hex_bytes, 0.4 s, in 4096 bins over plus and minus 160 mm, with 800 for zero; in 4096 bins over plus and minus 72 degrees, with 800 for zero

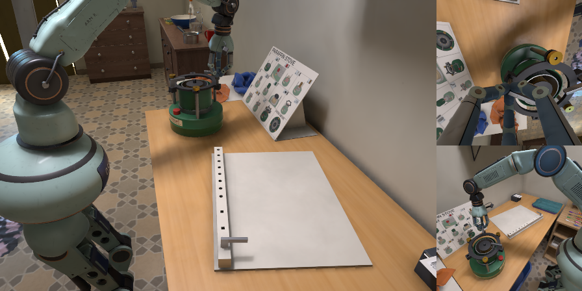R 0 396 1161, -9 100 4, -92 -9 38, 2, tips 0 -7 144, 8 5 145, -9 5 145. Base. Camera 644, 0 53 85, 100 1 0

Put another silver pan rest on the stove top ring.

8037F6849800800800E30800800800800800800800800800800800800
